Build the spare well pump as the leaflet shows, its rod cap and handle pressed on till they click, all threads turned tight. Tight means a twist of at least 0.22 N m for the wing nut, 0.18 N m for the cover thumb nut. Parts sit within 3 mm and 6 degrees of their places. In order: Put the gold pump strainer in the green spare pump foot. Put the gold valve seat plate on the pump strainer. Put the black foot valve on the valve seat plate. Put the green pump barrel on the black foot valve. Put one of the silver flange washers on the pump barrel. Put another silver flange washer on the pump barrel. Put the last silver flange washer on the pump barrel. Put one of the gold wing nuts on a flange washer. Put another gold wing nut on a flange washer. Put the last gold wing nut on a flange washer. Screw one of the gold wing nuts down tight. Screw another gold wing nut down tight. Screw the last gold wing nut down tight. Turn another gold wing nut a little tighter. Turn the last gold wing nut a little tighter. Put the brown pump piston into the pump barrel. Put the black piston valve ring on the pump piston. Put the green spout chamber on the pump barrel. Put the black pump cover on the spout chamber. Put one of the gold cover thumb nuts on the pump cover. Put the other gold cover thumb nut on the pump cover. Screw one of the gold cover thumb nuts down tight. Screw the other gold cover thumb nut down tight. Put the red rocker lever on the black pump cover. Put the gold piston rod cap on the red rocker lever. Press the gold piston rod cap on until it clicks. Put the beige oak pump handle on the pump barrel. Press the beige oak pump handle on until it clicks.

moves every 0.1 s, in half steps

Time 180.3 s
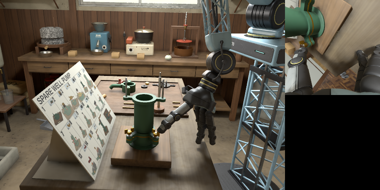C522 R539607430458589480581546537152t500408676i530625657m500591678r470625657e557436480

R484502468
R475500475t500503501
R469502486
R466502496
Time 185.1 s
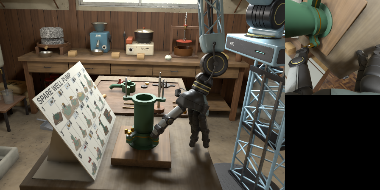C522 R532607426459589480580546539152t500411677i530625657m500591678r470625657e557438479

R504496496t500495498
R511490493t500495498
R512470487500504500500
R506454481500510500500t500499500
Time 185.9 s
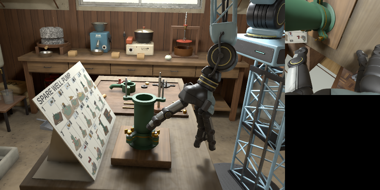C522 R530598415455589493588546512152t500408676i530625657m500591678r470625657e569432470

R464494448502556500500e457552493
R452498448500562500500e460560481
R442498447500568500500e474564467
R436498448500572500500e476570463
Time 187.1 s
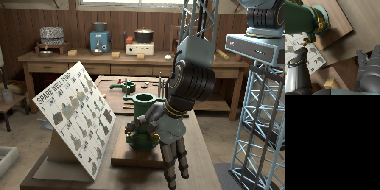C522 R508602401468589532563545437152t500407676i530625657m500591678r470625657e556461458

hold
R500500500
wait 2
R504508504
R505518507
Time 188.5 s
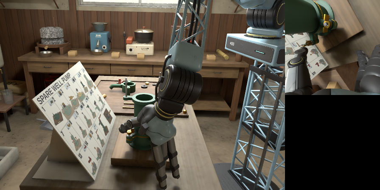C522 R502606407468589532563546437152t500408676i530625657m500591678r470625657e553463460

R508500533
R519500528
R528500521500502500500
R533500510
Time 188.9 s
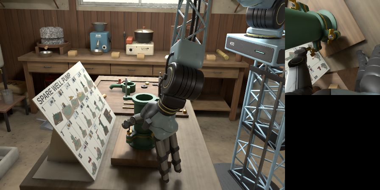C522 R505606413467589532563546438152t500406675i530625657m500591678r470625657e554458462

R533500496
R532500486
R525500475t500504502e505508491
R516502468
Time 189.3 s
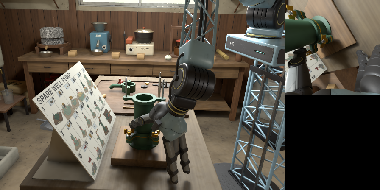C522 R511606410467589532563546437152t500404674i530625657m500591678r470625657e556458460

R500502464t500506503
R490500465
R479502471t500508504
R470504480
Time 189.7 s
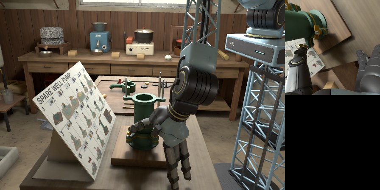C522 R510606404468589533562546437152t500406675i530625657m500591678r470625657e557462457

R464502494t500506503
R465500506
R470502519t500502501
R477502526t500501500
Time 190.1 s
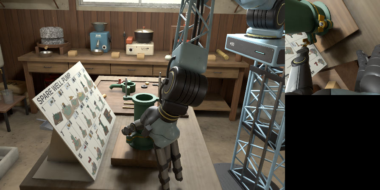C522 R503606404467589533562546437152t500411678i530625657m500591678r470625657e555464458

R488502533t500500499
R500500536t500498498
R512500534t500496498
R523498527t500495497
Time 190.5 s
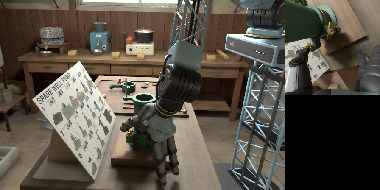C522 R503606411467589532563546438152t500411677i530625657m500591678r470625657e554460461

R532500516t500495498
R536500504
R533500490
R529500479e505504491
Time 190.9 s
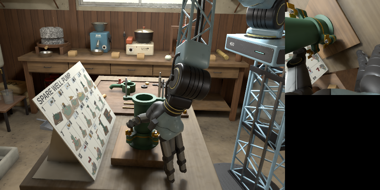C522 R509606412467589532563546437152t500403674i530625657m500591678r470625657e556457461

R519502472t500504502
R510502467t500505503
R498500464t500507503
R486502466t500508504
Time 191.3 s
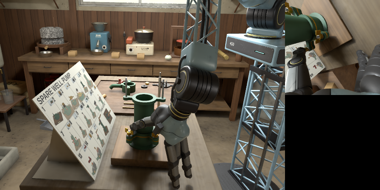C522 R511606406467589533562546437152t500402673i530625657m500591678r470625657e557460458

R474504477t500509504
R469504486t500510504
R466504498t500511505
R468506512t500510504
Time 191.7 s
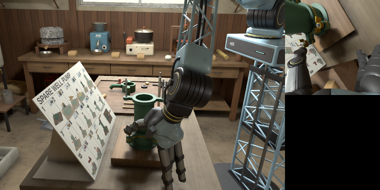C522 R506606402467588533562547437152t500407675i530625657m500591678r470625657e556464457

R475506525
R482500530
R492498519t500499500
Rt500495499
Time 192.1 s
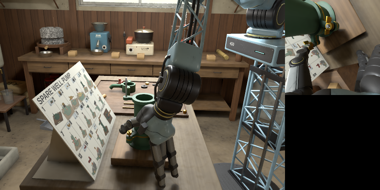C522 R501606408468589532563546437152t500413678i530625657m500591678r470625657e553463460

R500500500t500495498
hold
R502498504t500498499
R504500515
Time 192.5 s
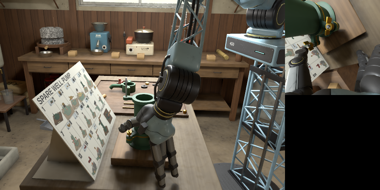C522 R502606408468589532563546437152t500408676i530625657m500591678r470625657e553463460

R509500525
R519500526
R528500519
R534500506
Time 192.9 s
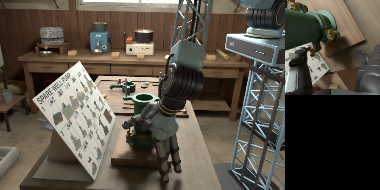C522 R505607413468589532563546437152t500406675i530625657m500591678r470625657e554459462

R535500496e507494495
R532500484t500503501
R523502472t500504502
R512502463t500505502
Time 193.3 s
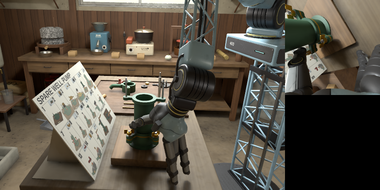C522 R511607410468589532563546437152t500403674i530625657m500591678r470625657e556458460

R500502462t500506503
R488502468t500507503
R477502475t500507503
R468502484t500507503
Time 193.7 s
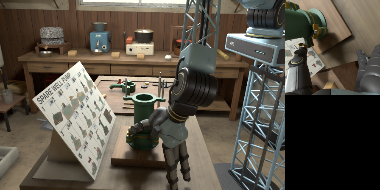C522 R509607403468589533562546437152t500408676i530625657m500591678r470625657e557462457

R464502498
R466502512t500503501
R471502523
R480504532t500501500
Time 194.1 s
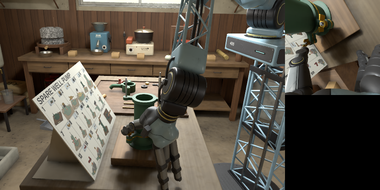C522 R503607405467589533562546437152t500411677i530625657m500591678r470625657e555464458

R492502537
R508500535t500497499
R521500531t500496499e498480518
R530500522t500495498
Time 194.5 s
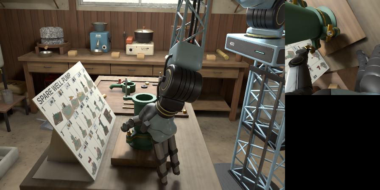C522 R504607411467589532563546438152t500409677i530625657m500591678r470625657e554460462

R535502512
R537500496
R532500482
R523502472
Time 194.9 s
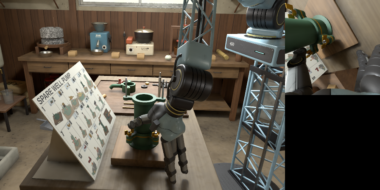C522 R510607411467589532563546437152t500404674i530625657m500591678r470625657e556458460

R514502465t500504502
R500502464t500506503
R488502466t500507503
R477502473t500508504
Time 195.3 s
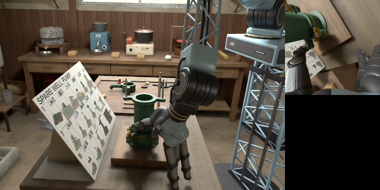C522 R511607405468589533562546437152t500404674i530625657m500591678r470625657e557462457

R468502484
R466502500t500506503
R468502514
R477502524
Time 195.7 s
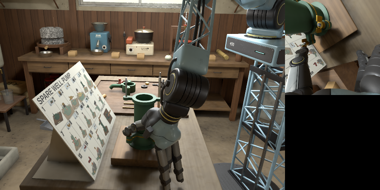C522 R504607404467589533562546437152t500410677i530625657m500591678r470625657e555464457

R485502526
R494502521t500500499
Rt500498499
Rt500496498
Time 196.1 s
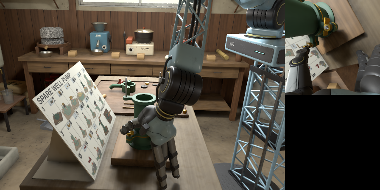C522 R502607407467589532563546437152t500412678i530625657m500591678r470625657e554463459

Rt500495498
R500500500t500498498m500498500
R499496494t500502499m500494500
R497490488t500506499m500492500
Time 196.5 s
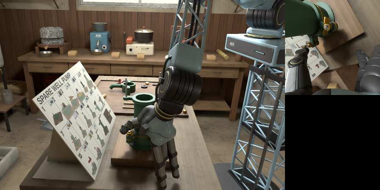C522 R502607407468589532563546437152t500412677i530625657m500588679r470625657e554463459

R496470485t500509499m500491499e497492508
R491448489500502500500t500510499m500491499
R483430494496508502500t500508499m500490499
R480420498494514503500t500507500m500490500
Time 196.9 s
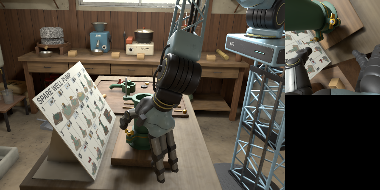C522 R500597404468589532561545435129t500423676i530625657m500575678r470625657e554459462

R478418499494520503500t500506500m500490500
R474418501494524503500t500506500m500489500
R473420505492526503500t500507500m500489500
R475424509491530505500t500508500m500489500
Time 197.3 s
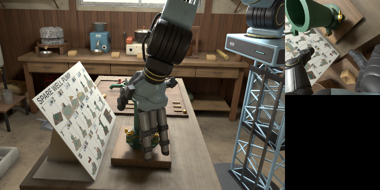C522 R495579405471590532548542423108t500430676i530625657m500561678r470625657e556450467

R476440515489538509500t500508500m500489500
R478462520488546513500t500508500m500489500e502482516
R479470522488550515500t500509499m500489500
R481470522490550515500t500509499m500488500
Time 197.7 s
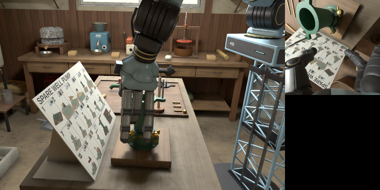C522 R491570408474591533521538410089t500437676i530625657m500550678r470625657e557445470

R486468518492548517500t500509500m500488500
R486472517492548517500t500509500m500488500
R488484515494548517500t500510500m500489500
R488494513496548518500t500511500m500489500
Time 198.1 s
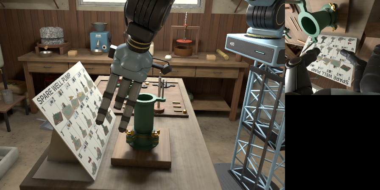C522 R487563413475590537477531408061t500449676i530625657m500534678r470625657e560442469

R491500509500548518500t500511500m500489500
R489500507502548518500t500512500m500488500
R487502505502548520500t500512500m500495500
R485506504504548519500t500512500m500495500
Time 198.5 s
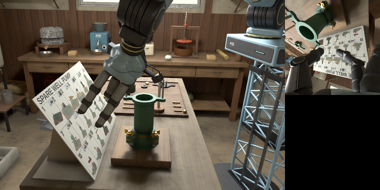C522 R485563414478586545441525423036t500462676i530625657m500521678r470625657e561447463

R486530498506544517500t500512500m500496500
R487554492506542515500t500512500e485582458
R487574490508538515500t500505500m500499500e481600458
R487580490509534513500t500506498i500498501m500488496r500497503
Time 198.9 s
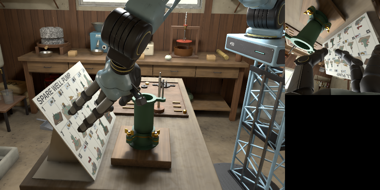C522 R482571414484582554419520445020t500474676i530625657m500518678r470625657e558464454

R495572489505522509500t500501500i500499500m500499500r500501500
R501556490t500504501i500501499m500502501
R505530494t500503501r500501499
R502512500t500502499m500497499
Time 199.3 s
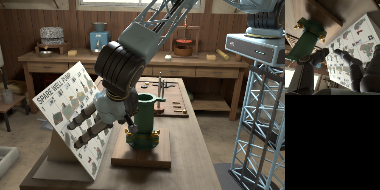C522 R482585411488580559411518458015t500478676i530625657m500516678r470624657e557478449

R500504500t500502500m500501500
hold
hold
hold
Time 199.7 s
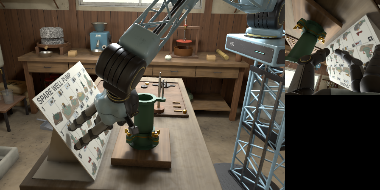C522 R482586411487580559411518457014t500480676i530625657m500517678r470623658e557478449

R518514520
R534528536
R540526541
R534518534
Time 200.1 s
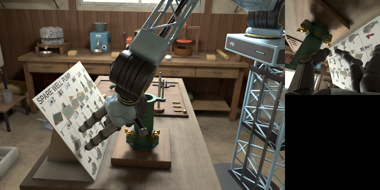C522 R488591418487580559411517457014t500480676i530625657m500517678r470623658e558472450

R520510522
R509506511
hold
hold
hold
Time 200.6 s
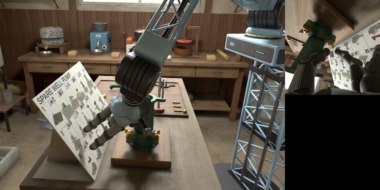C522 R490592420487580559411517457014t500480676i530625657m500517678r470623658e558469451

hold
R505512507498522504500
R509522511495540509500
R507528511495528507500
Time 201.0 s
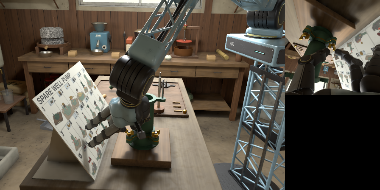C522 R491596422494581559405513473014t500480676i530625657m500517678r470623658e557472451

R505526507496512502500
R504514502492516503500
R500504502483528504500
R498498504479534506500
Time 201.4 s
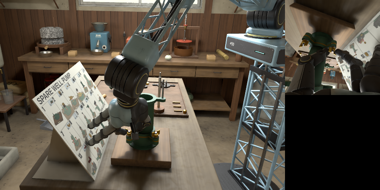C522 R492598422501585552401508487015t500479676i530625657m500518678r470623658e555472453

R497498506479536508500
R498498504481536510500t500501499e482472536
R500498504483534510500
R500498504489522505500
